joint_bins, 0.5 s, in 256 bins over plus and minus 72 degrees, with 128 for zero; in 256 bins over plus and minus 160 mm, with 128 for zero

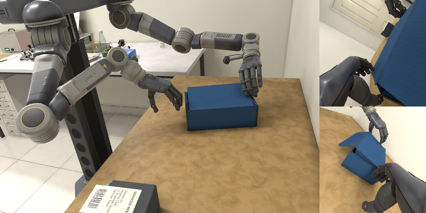R joints 58 53 -97 128 22 -75 45, 421 -99 838, 16 3 -99, 92 35 16, 65, tips 15 6 124, 21 87 126, 4 86 125, -12 87 122, -28 89 109. L joints 13 67 -41 25 106 -75 -112, 681 59 845, 34 -48 -81, 15 88 -46, 64, tips 15 -8 124, 21 -88 125, 4 -86 125, -12 -87 121, -28 -89 109. Torso joints 486. Base. Camera 788 -777 1246, -45 77 -46, 89 45 -12

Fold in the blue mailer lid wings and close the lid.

130 124 121 120 121 137 127 173 128 128 128 128 128 128 127 129 128 128 128 128 128 128 128 128 128 128 128 128 128 128 171 128 128 128 128 129 128 128 128 128 128 128 128 128 128 128 128 128 128 128
